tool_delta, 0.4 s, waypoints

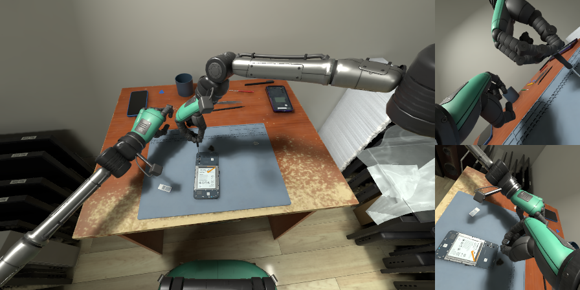R -63 410 334, 15 98 -13, -97 17 17, 0, tips 16 37 124, 21 50 122, 4 48 119, -9 33 67, -19 34 62. L -160 433 430, 24 63 73, -37 76 -53, 10, tips 17 -29 107, 18 -65 108, 7 -44 74, -10 -41 65, -21 -40 59. Base. Head 0 44. Camera 1258, 0 80 60, 100 0 0

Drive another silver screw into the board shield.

R501498501510483402500t500507498i500497499m501498499r500499501l500500500 L500500500500500500499i500500500m500500500r500500500l500500500 B500500500 E500500
